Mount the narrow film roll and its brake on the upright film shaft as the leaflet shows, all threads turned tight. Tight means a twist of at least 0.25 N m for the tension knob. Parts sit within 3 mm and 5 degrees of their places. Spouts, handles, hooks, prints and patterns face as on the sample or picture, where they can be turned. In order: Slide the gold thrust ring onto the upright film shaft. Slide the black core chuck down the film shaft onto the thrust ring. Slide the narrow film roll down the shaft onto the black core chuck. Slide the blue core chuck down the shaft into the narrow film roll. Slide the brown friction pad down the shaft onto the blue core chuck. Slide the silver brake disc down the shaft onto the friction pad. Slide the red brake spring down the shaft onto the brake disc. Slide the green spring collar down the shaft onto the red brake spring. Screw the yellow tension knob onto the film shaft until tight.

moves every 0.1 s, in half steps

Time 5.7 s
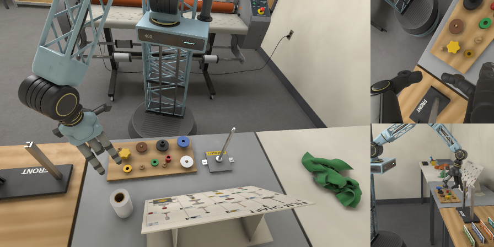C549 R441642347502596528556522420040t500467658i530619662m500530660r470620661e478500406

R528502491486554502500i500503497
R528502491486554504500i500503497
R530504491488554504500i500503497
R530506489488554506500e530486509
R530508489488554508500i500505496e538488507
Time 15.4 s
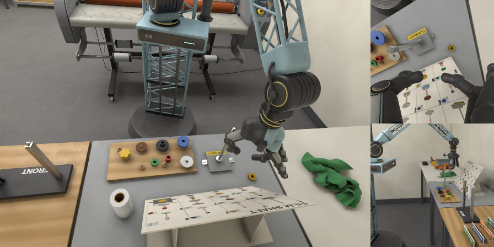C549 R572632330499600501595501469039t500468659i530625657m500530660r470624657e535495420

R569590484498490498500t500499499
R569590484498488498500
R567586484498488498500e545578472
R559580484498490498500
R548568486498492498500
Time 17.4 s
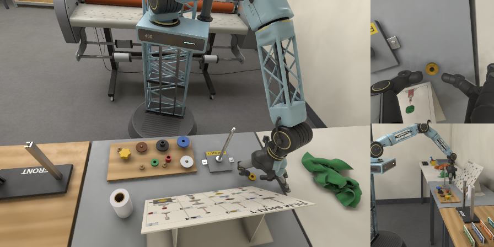C549 R595671332500600500598500480040t500467658i530625657m500531660r470624657e552526409

R500530510
R500528506
R500520504
R500512502
hold
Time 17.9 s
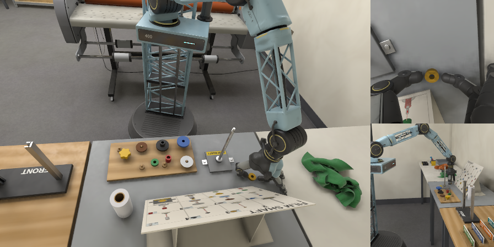C549 R595676334500600500598500480040t500467658i530625657m500530659r470624657e553529409

hold
hold
R498496500t500504501m500497501
R498488500t500505501m500496501
R498488500t500505500m500495500
Rt500504500m500495500
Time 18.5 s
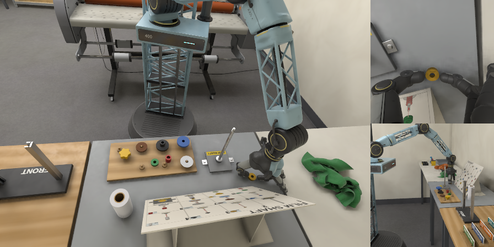C549 R595674334500600500598500480032t500472658i530625657m500526660r470624657e552528409

Rt500503500m500495500
Rt500503500m500495500
Rt500503500m500495500
Rt500503499m500495500
Rt500500499m500498499
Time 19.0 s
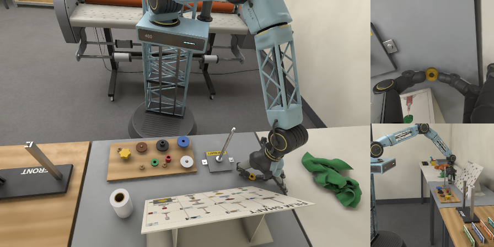C549 R595674334500600500598500480024t500474659i530625657m500522661r470624657e552528409

Rt500501498i500496503m500496497r500497503
Rt500502498i500493506r500493506
Rt500504498i500493506m500495498
Ri500493505r500494505
Ri500492506m500494498r500493505
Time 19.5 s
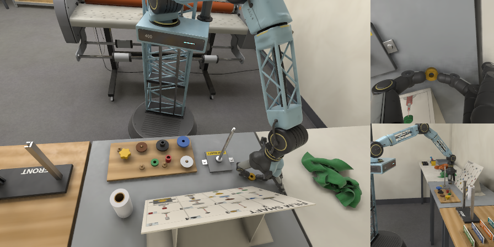C549 R595674334500600500598500480024t500474658i530616664m500521659r470617663e552528409

R500498500t500505498i500492506m500493498r500492506
R500492500i500492505m500492497r500492506
R500482500t500506498i500492505r500492505
R500472502i500492505
R498464502i500492505r500497502
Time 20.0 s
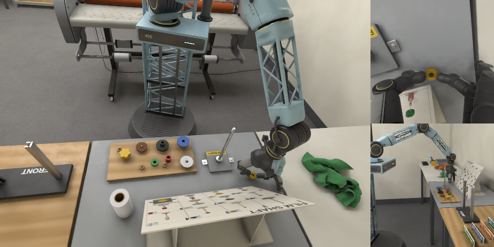C549 R595670334500600500598500480023t500474658i530604672m500520660r470605671e552525410

R492452500i500492504r500495503
R482438499500502500500
R464424501500506500500i500495502r500497501e481440521
R448414502500508500500i500497502r500498501
R440410502500510500500
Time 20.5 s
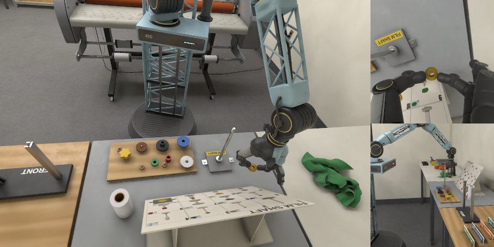C549 R586652334500600499597499476023t500474658i530596676m500520660r470602674e547512414

R436410502502510500500i500498501r500496502
R436410502502510502500r500497501
R436408502502508502500
R438408502502508500500r500498501
R438408500500510500500r500497501
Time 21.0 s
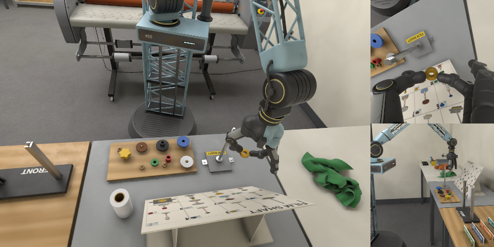C549 R570628334501600500595499468023t500474658i530594677m500520660r470598675e535494421

R438414502500510502500
R444418502502508502500e471454533
R450434502502508502500
R460450499502506500500
R468470501500504500500
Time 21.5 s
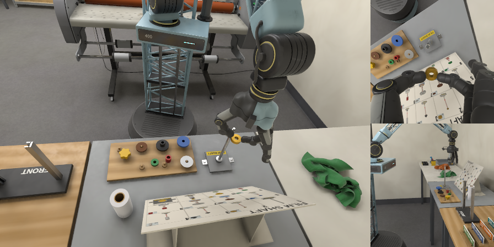C549 R557611335501600500592500462023t500474658i530594677m500520660r470595676e527482429

R478484499
R488496500500502502500
R494504500
hold
hold
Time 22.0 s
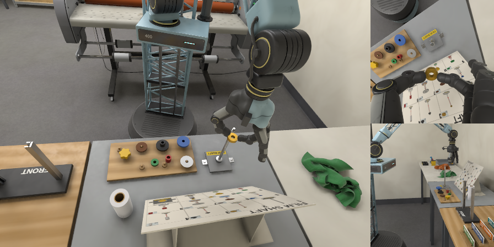C549 R555610335500600500592500461023t500474658i530594677m500520660r470595676e526481429

hold
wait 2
R504500510
R509502522
R515504539
R522504551
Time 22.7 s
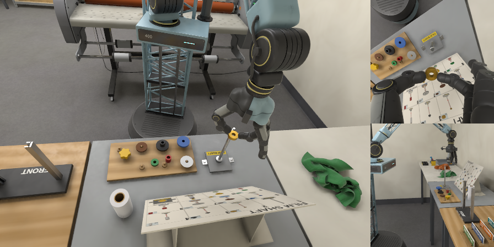C549 R556611339500600500592500461023t500474658i530594677m500520660r470595676e526479432

R522506555
R520508549
R513510536
R509512522
R502516510
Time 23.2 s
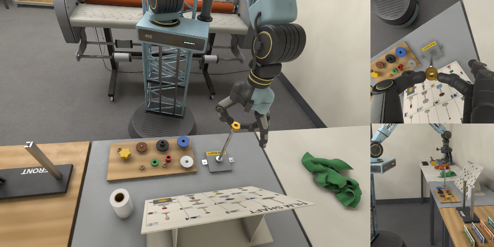C549 R561614350500600499592500461023t500474658i530594677m500520660r470595676e528476437

R500518502
R500520500
R500518500
R500518500
R498516500
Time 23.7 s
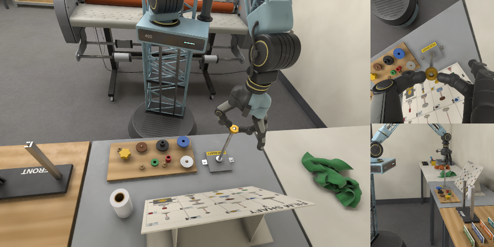C549 R561619350500600500592500461023t500474658i530594677m500520660r470595676e529478435

R498514500
R500510500
hold
hold
hold
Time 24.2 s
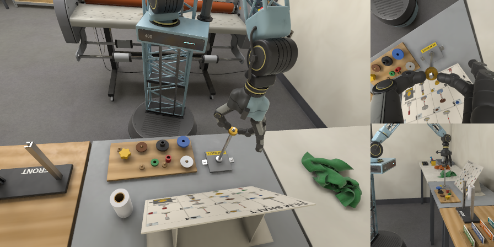C549 R561621350500600500592500461023t500474658i530594677m500520660r470595676e529479434

R500504500496500500500
R500510502492500502500
R500518502484500507500
R500528502476500511500
R500536504469500515500
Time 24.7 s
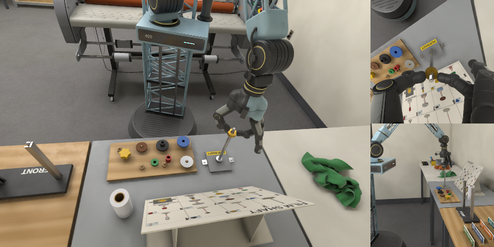C549 R561625350496599490592500461023t500474658i530594677m500520660r470595676e534478437

R500540504465500515500e574508543
R502538506467500515500e573512541
R500536504468500513500e580520541
R500536504470500513500e590530545
R500538504474500511500e600542548
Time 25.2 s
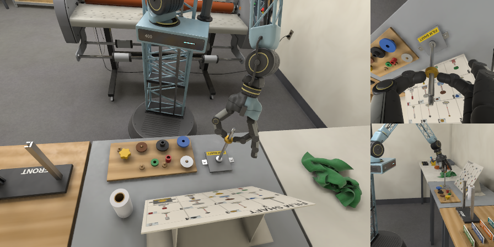C549 R561634350484592463592500461023t500474658i530594677m500520660r470595676e553482447

R500538504476500511500e608554552
R500542502478500509500e604560546
R500550502484500505500e589564533
R498564500490500498500
R498572500494500496500
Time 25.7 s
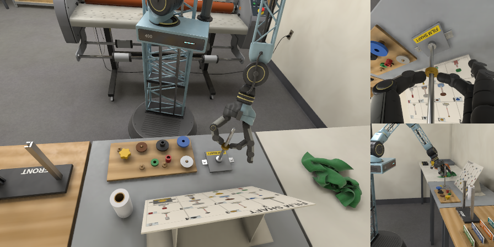C549 R561647350481584450592497461023t500474658i530594677m500521660r470595676e575497456

R498574500496500496500
R500572502498500496500
R498560500498500496500
R498544500498498496500
R500530500
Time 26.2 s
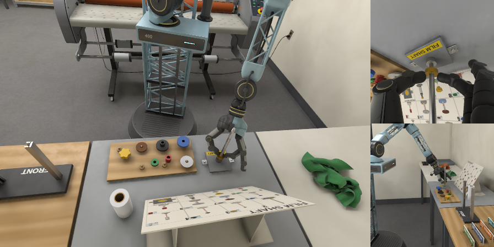C549 R561664350484584448592494461023t500474658i530594677m500521660r470595676e585512453

R500524500
R500520500
R500514500
hold
hold
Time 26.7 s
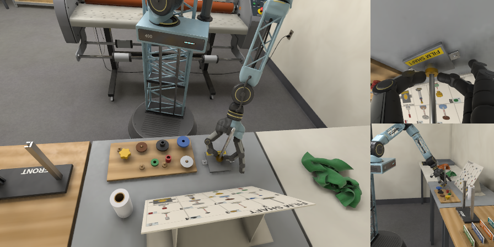C549 R561668350484583447592493461023t500475658i530594677m500521660r470595676e587516452

hold
Rt500504498m500494497
Rt500501499m500498499
Rt500499500m500501500
hold
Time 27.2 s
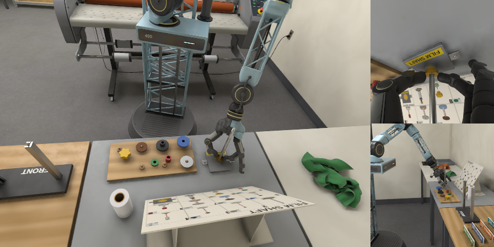C549 R561668350484584447592493461024t500474658i530594677m500522660r470595676e587516452

Rt500498500m500501500
Rm500502500
Rt500495500m500504500
Rt500493500i500511494m500508500r500511494
Ri500517491r500519489
Rt500497501i500517491m500505500r500520488
Ri500516489r500518488
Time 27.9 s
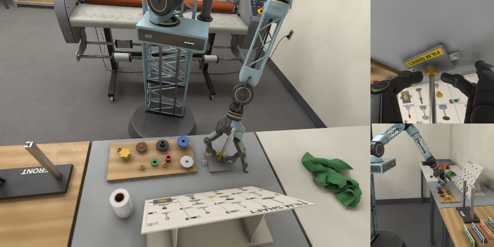C549 R561668350484584447592493461039t500467658i530609669m500529660r470611667e587516452

Ri500514490r500511492
Ri500511491r500508494
Ri500507494r500505496
R500498502
R500490504i500502498
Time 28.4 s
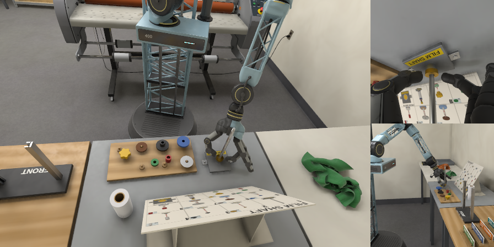C549 R561668351484584447592493461040t500467658i530623658m500530660r470625657e587516453

R502480508
R505466516
R507456520
R507458518
R504470512
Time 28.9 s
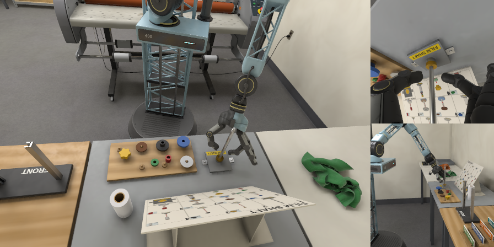C549 R563659354484583447592493462040t500467658i530624657m500530660r470625657e585508457

R502484508
R502490504
hold
R500498500
hold
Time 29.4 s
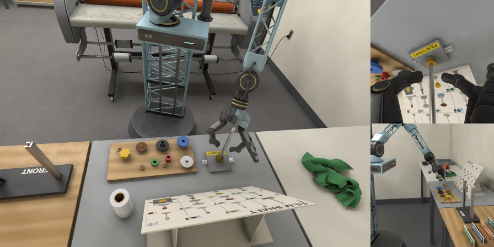C549 R563657355484584447592493461040t500467658i530624657m500530660r470625657e584505459

hold
Rm500501500
Rt500492508m500509508
Rt500474518m500528517
Rt500453519m500542518
Rt500452511m500545510
Rt500464501
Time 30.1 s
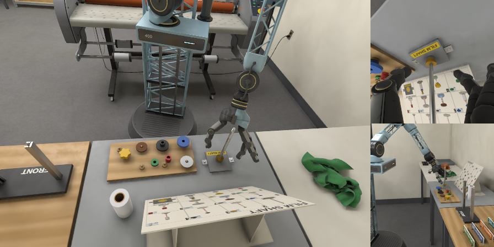C549 R563657355484584447592493461122t500427679i530624657m500572680r470625657e584505459

Rt500480496m500519498
Rt500491497
Rt500496499
R500498500t500501500m500498500
R496490498502502500500t500505500m500493500
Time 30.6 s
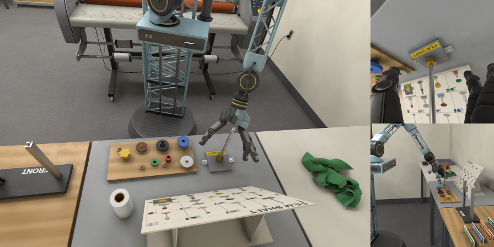C549 R563657355484584447592493461153t500408676i530624657m500590678r470625657e584505459

R492476496502504498500t500509500m500490500
R486454493504506498500t500510500m500490500
R478434491506510498500t500510500m500490500
R469412485510514496500t500509500m500490500e407412481
R461400485512518494500t500507499m500489499e389406478
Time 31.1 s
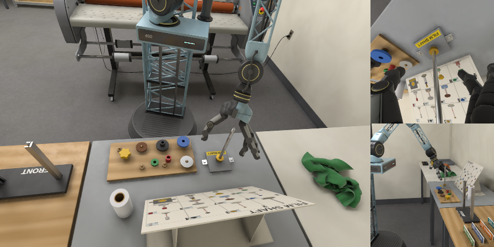C549 R559644353482586452589493455129t500422677i530625657m500574678r470625657e570491456

R455398486516522493500t500506499m500489499e375410474
R449404486518526491500t500506499m500489500e377424474
R450422488520530489500t500507500m500489501
R452440494520532487500t500508500m500489501
R454458496517532485500t500509500m500488500
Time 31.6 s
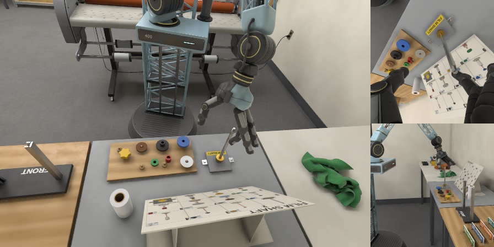C549 R547622351480593469575494434103t500431676i530625657m500557678r470625657e543474450

R454470496515532485500t500509500m500490500
R454482500515532483500t500509500m500496500
R456492502515530483500t500509500m500497500
R456500502515530481500t500509500
R458508503513530482500t500510500
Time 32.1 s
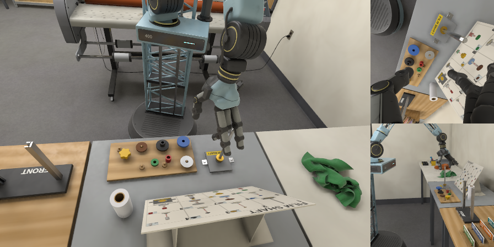C549 R535617351488598487553495416082t500443676i530625657m500548678r470625657e528471444

R458516505511532482500t500501500i500499501m500493499r500499501
R458520509511532482500t500510499i500495505m500480497r500496503
R458524509509532480500t500502500i500501500m500501500r500500499
R458528509507532478500t500503500i500501499r500501499
R458532511507532478500
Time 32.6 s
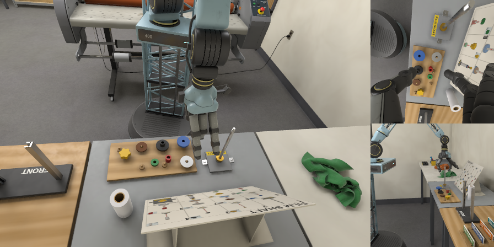C549 R525623353503600497526496404069t500450676i530623658m500543678r470623658e516472437

R460534511505530478500i500502498
R460536511505530478500i500504496
R458538513503532478500
R458538513501532478500
R461538515499532478500
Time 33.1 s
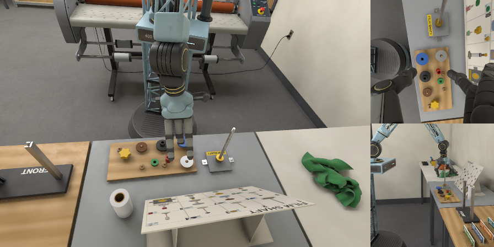C549 R515633356521598497498498400074t500450676i530622659m500548678r470624657e500474430

R463538515499532478500
R461538515499532478500e417514479
R461540515497530476500e417518481
R461540515495530478500e419520483
R463540515493532478500e415524485
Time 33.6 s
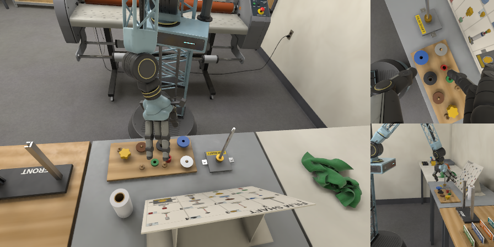C549 R505643360538592487470499405074t500450676i530622659m500548678r470624657e480478425

R465540515493530480500e411526485
R467542515493528482500e405532487
R472538513493524484500e406534491
R480532509494518488500
R486524506496510494500
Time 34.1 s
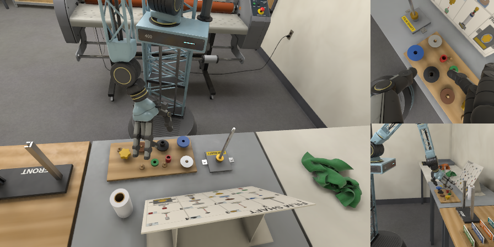C549 R498652363546584472449500414074t500450676i530622659m500548678r470624657e458486422

R492516502498506496500
R500510502
hold
R500502500
hold
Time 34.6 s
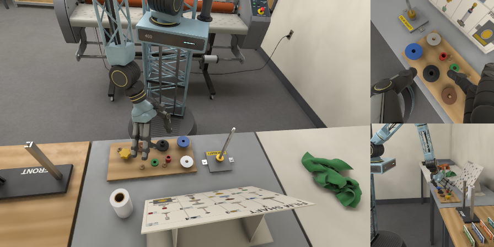C549 R497655363547583470446500416074t500450676i530622659m500548678r470624657e455488421

hold
hold
hold
R500508500t500501500i500503498m500499500
R500518500t500505499i500501499m500493499r500498501
R500530502t500501500i500502498m500499500r500500499
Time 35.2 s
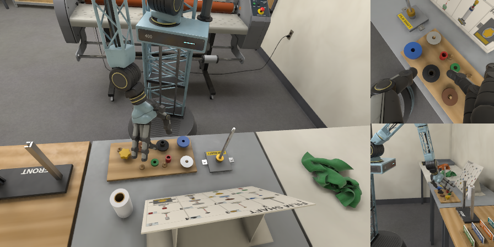C549 R497658363547583471446500416069t500452676i530623658m500544678r470623658e454490420

R502536502t500503500i500501499m500496500r500501500
R502536500t500500501m500501500
R502532500i500501499
R500528500m500501500
R500526502
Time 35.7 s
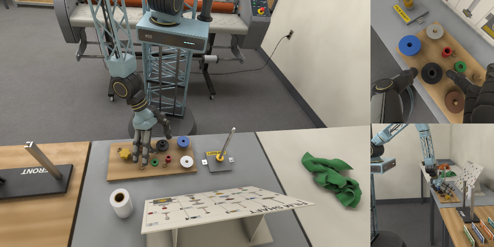C549 R498666363547583471446500416069t500453676i530625657m500545678r470624657e452497414

R500518500
R500510500t500500499
hold
hold
hold
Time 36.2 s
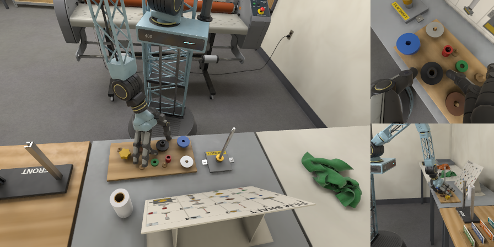C549 R498668363547583470446500416069t500452676i530625657m500544678r470624657e452499413

Rt500501500m500501501
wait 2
R500502500t500504500m500497500
R500500500t500507500m500493500
R500498500t500510500m500490500
Rt500512500m500488500
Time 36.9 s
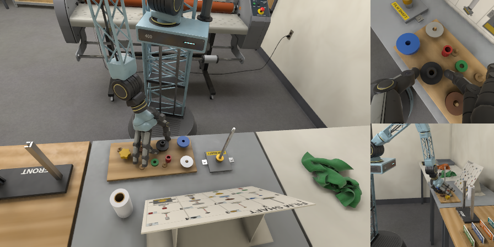C549 R498668363547583470446500416056t500459676i530625657m500537678r470624657e452499413

Rt500504500m500499500
Rt500504500i500498502m500495499r500498502
Rt500506498i500493506m500489497r500494505
Rt500509498m500484496r500493506
Ri500492506m500486497r500492506
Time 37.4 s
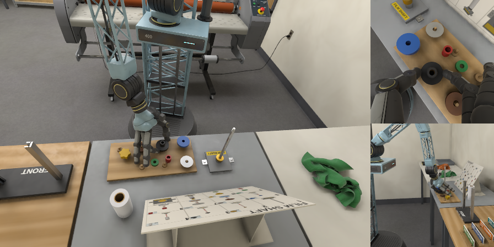C549 R498667363547583470446500416050t500462676i530619662m500534678r470619662e452499413

Rt500510498i500492506m500485497r500492506
Ri500492506r500492506
Ri500492505r500492505
R500492502i500492505r500492505
R500482502i500492505r500492505
